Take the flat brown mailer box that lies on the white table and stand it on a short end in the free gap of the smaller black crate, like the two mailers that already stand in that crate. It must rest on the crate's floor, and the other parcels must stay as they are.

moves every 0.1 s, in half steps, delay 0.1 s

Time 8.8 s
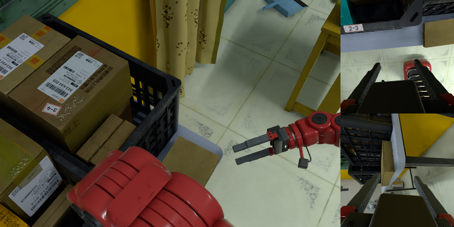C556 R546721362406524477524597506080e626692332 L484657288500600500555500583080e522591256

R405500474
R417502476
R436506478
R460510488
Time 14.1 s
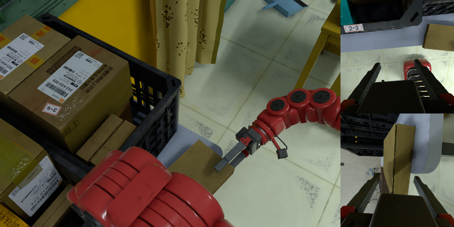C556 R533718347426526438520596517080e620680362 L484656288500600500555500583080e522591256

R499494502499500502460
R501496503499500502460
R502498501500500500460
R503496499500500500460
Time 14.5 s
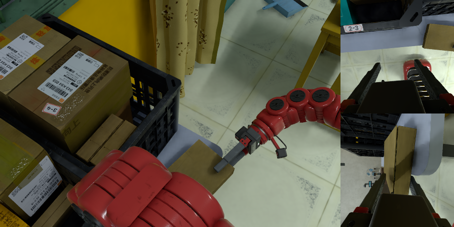C556 R532718348426526438519597517053e620679364 L484657288500600500555500583080e522591256

R503500497501500498490
R503500497501500498490
R503500499502500496490
hold
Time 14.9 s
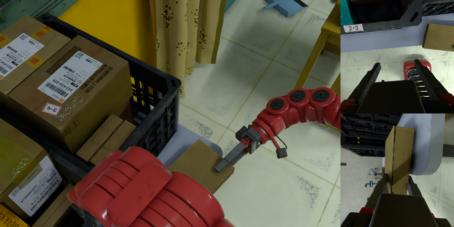C556 R533718348426524438518597516042e620680364 L484657288500600500555500583080e522591256

hold
hold
R500502500
hold
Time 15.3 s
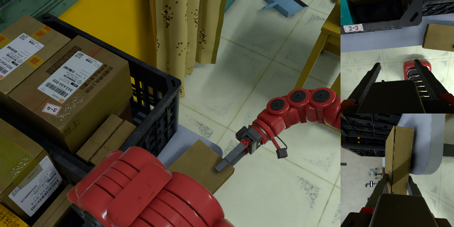C556 R533717348426524438518597516042e620680363 L484656288500600500555500583080e522591256

hold
hold
R500482500503498499500
R498460499501496503500
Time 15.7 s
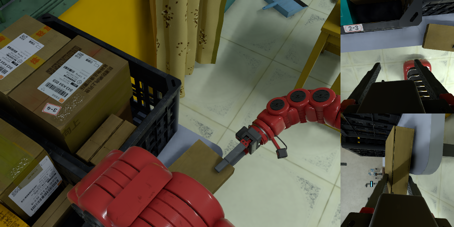C556 R533718348426524438518597516042e620680364 L484656288500600500555500583080e522591256

R497424501501492507500
R495396502500488511490
R496370498506478507490
R497356492513470501490
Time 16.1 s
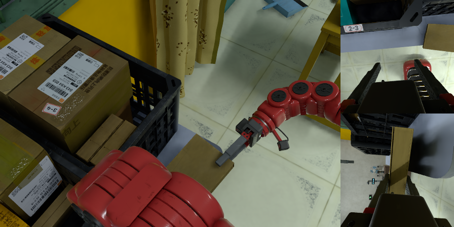C556 R532706348428522434514598517035e619677363 L484657288500600500555500583080e522591256

R499360487524460495490
R502378484533458488490
R506404481539456484500
R508422482542458483500
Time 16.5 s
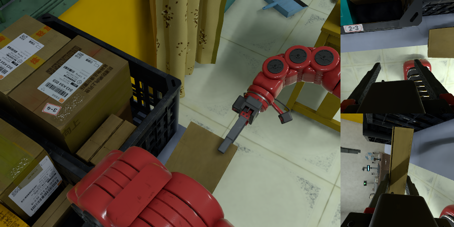C556 R531686347444535425514593533034e613660371 L484657288500600500555500583080e522591256

R507434488545460486500
R504440491548462489500
R503446493549462492500
R500450494548462494500e433378490
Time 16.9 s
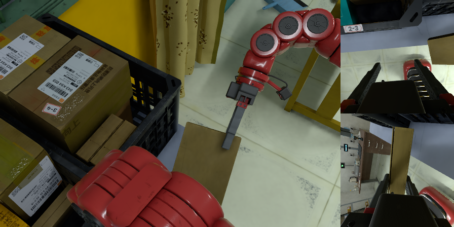C556 R532676345467560427512579560034e603635378 L484657288500600500555500583080e522591256

R497452497548462498500e437376478
R494452500549462503500e442384467 Le498496506
R493450501548462505500
R493450501547460507500
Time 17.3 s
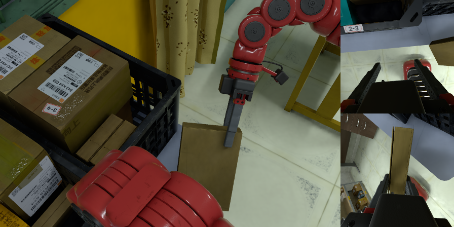C556 R532669345483579442498559581034e593615374 L484657288500600500555500583080e522591256

R490448502547460511500
R488448504546458515500
R486446507545458517500e477448451
R486442507543458518500e480470455 Le498496506
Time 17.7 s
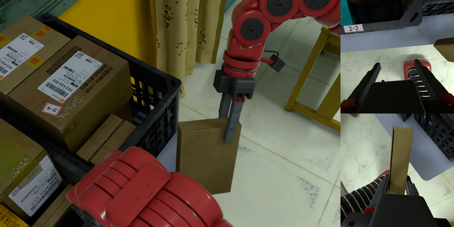C556 R530662345489591460478537590034e587600366 L484657288500600500555500583080e522591256

R483436510541458521500e488480460
R480428511539458525500
R483420515539458527500 L503496499
R482412517537458531500e513472473 Le496498505
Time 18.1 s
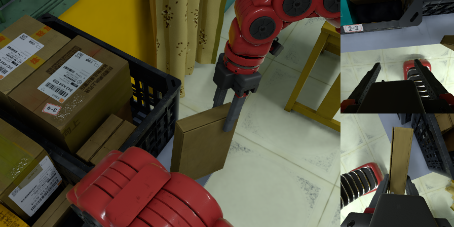C556 R527651347485597482451508587034e585595359 L484657288500600500555500583080e522591256

R481404520536458532500
R477398525536458534500
R466396545537460531500e507468494 Le496500505
R456398564538464529500
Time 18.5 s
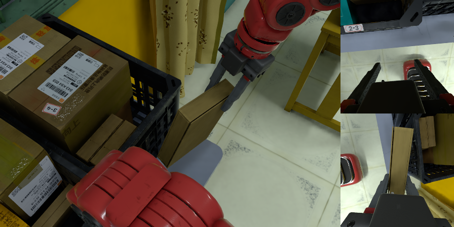C556 R523635351470595498433480572034e588590355 L484656288500600500555500583080e522591256

R442420582537472522500e477468503 Le498498504
R435446590535480515500e463476500 Le498498504
R441474580527488507500e455490494 Le499498502
R452492563521494502500e458496491 Le499498502
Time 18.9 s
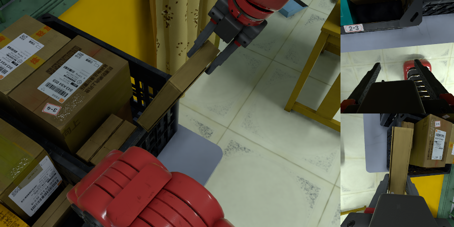C556 R515624362460591509426462555034e586584355 L484656288500600500555500583080e522591256

R472498536513498501500
hold
R500498504
hold
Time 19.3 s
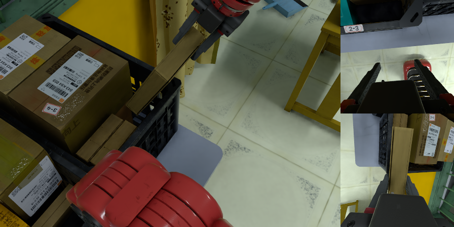C556 R508623370459590517425457549034e581583354 L484657288500600500555500583080e522591256

hold
hold
hold
R503496499501500503500
R503496497
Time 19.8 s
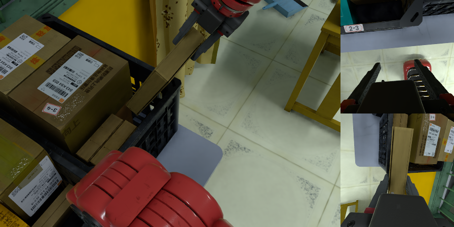C556 R508623370459590517425456549034e581583354 L484656288500600500555500583080e522590256

hold
hold
hold
R500504504499500502508
R496512509497500501500
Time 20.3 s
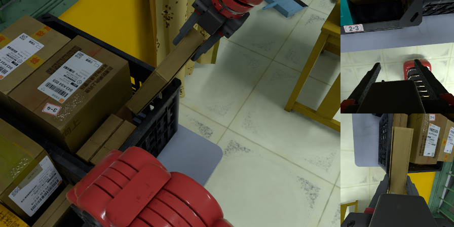C556 R508623370459589517425456549034e581584354 L484656288500600500555500583080e522590256

R490524513e484520506
R486532514e478530500 Le497502503
R481548514e477542499 Le496506505
R475562518502500501500
